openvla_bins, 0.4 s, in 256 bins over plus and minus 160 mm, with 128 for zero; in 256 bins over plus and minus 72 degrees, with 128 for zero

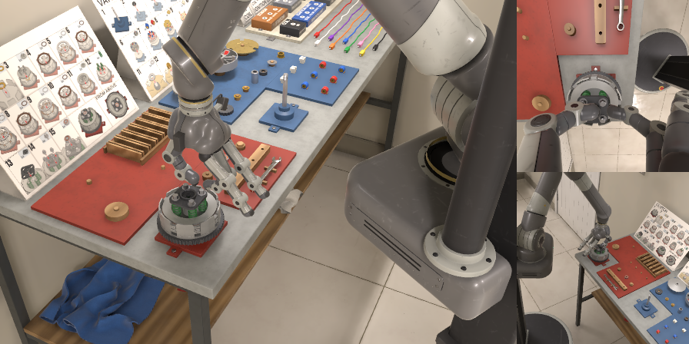R -111 25 1173, -1 79 61, 87 31 -39, 11, tips 0 -18 158, 30 121 160, 0 16 160, -30 123 158. Base. Camera 862, 1 -79 -61

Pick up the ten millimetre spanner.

147 90 124 128 95 102 22 128 128 128 128 128 128 128 128 128 128 129 127 128 128 128
